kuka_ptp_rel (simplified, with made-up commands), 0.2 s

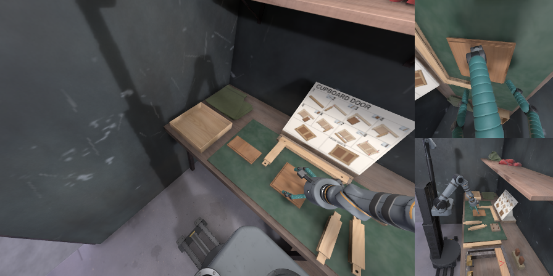R joints 85 -116 36 118 -67 -7 150, 458 112 897, 35 32 -88, -65 -59 -47, 120. Torso joints 763. Base. Camera -8 220 1589, 43 43 -80, 71 -71 0

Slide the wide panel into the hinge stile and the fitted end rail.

PTP_REL {A1 1.52, A2 -0.45, A3 0.51, A4 0.20, A5 6.84, A6 -1.84, A7 -7.67}
SET_torso({t1 0.9})
